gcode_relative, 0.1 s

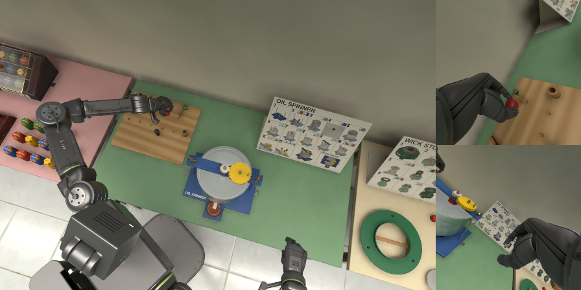R 422 -330 1148, 29 17 -94, 82 47 34, 15, tips 12 20 104, 13 59 106, 5 37 62, -8 34 55, -18 33 50. L 504 389 954, 1 1 -100, -100 -1 -1, 9, tips 13 -24 104, 13 -53 105, 5 -38 53, -9 -35 48, -18 -35 43. Base. Camera 241 -163 2055, 27 24 -93, 72 -69 3

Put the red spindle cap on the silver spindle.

T2 G91 G1 X-0.6 Y-22.9 Z9.5 A0.0 B-0.1 C-0.9 S0.0
